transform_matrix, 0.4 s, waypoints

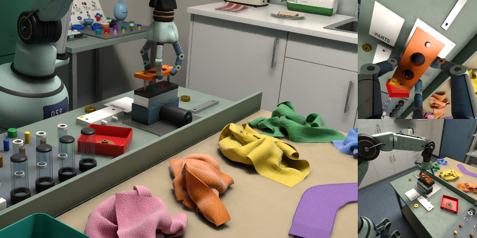R 532 -169 151, 1 -1 -100, 98 -19 1, 63, tips 0 -46 147, 30 20 146, -30 20 145. Base. Camera 1167 -1484 570, -37 86 -36, 91 42 6
matrix: 0.195 0.981 0.006 0.532 0.981 -0.195 -0.009 -0.169 -0.008 0.008 -1.000 0.151; gripper: 0.063; thumb: 0.000 -0.046 0.147; index: 0.030 0.020 0.146; middle: -0.030 0.020 0.145
base: 0.000 0.000 0.000

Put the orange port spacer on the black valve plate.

matrix: 0.195 0.981 0.006 0.532 0.981 -0.195 -0.009 -0.169 -0.008 0.008 -1.000 0.147; gripper: 0.048; thumb: 0.000 -0.032 0.145; index: 0.027 0.009 0.144; middle: -0.026 0.009 0.143
